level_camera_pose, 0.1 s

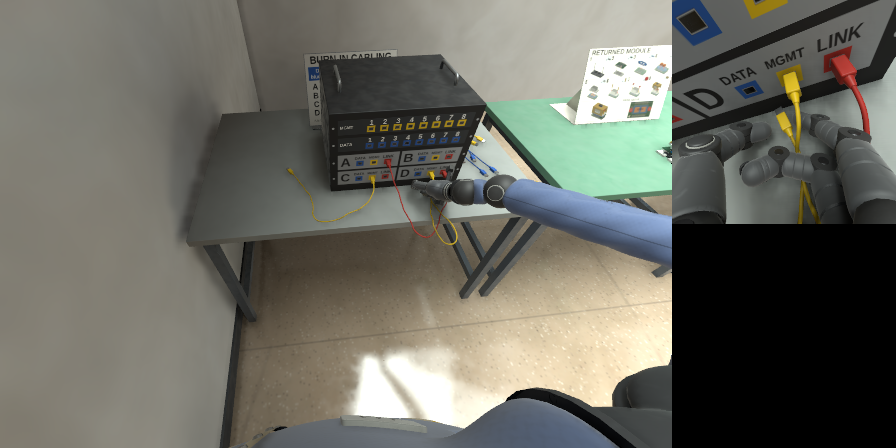R 334 750 808, -16 65 74, 94 33 -8, 3, tips 0 -28 169, 15 20 178, -15 -25 119. Base. Head -7 49. Camera 1564, 0 76 65, 100 0 0
R584687452484565574594533492003t500500500i500500500m500500500 B500500500 E500500

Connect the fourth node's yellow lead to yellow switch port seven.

R584688452484565574594533492003i500501500
